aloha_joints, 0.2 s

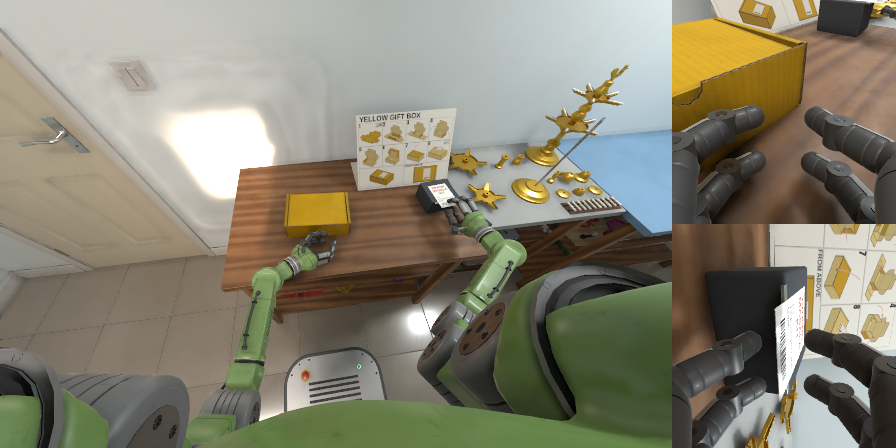R joints 54 4 25 60 93 -71 -63, 577 -524 861, 96 9 -26, 26 2 97, 28, tips 18 -22 147, 18 22 147, -18 22 147, -18 -22 147. L joints -9 -23 30 78 86 -51 23, 514 -41 815, 58 -76 -28, -79 -61 0, 27, tips 18 21 147, 18 -22 146, -18 -21 147, -18 21 147. Torso joints 679. Base. Head -8 55. Camera 104 -12 1515, 57 -8 -82, -14 -99 0
[-0.158, -0.407, 0.522, 1.370, 1.497, -0.896, 0.398, 0.21, 0.018, 0.021, 0.147, 0.018, -0.022, 0.146, -0.018, -0.021, 0.147, -0.018, 0.021, 0.147, 0.941, 0.073, 0.440, 1.042, 1.622, -1.237, -1.096, 0.23, 0.018, -0.022, 0.147, 0.018, 0.022, 0.147, -0.018, 0.022, 0.147, -0.018, -0.022, 0.147, 0.679, 0.000, 0.000, 0.000, -0.141, 0.959]

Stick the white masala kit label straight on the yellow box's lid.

[-0.158, -0.408, 0.521, 1.371, 1.498, -0.897, 0.397, 0.21, 0.018, 0.021, 0.147, 0.018, -0.022, 0.147, -0.018, -0.021, 0.146, -0.018, 0.020, 0.147, 0.914, 0.101, 0.422, 1.016, 1.609, -1.195, -1.117, 0.22, 0.018, -0.022, 0.147, 0.018, 0.022, 0.146, -0.018, 0.022, 0.147, -0.018, -0.021, 0.147, 0.679, 0.000, 0.000, 0.000, -0.141, 0.959]
